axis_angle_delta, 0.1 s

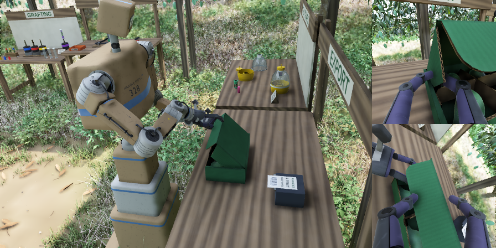R 446 38 201, 70 47 -54, 71 -33 62, 64, tips 0 -42 146, 0 39 147. L 496 143 114, 96 -29 -5, -29 -96 0, 0, tips 0 6 145, 0 -7 145. Base. Camera 674 -1210 921, -25 83 -49, 97 24 -9

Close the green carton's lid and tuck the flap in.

right position: -0.3 -0.1 -0.1; rotation: 0.41 0.91 0.02 3.3; gripper: 6.2; thumb: 0.0 0.2 0.1; index: 0.0 0.0 0.0
left position: -0.1 0.0 -0.1; rotation: -0.01 0.80 -0.60 0.4; thumb: 0.0 -2.9 -2.3; index: 0.0 3.2 -1.8
base: 0.0 0.0 0.0
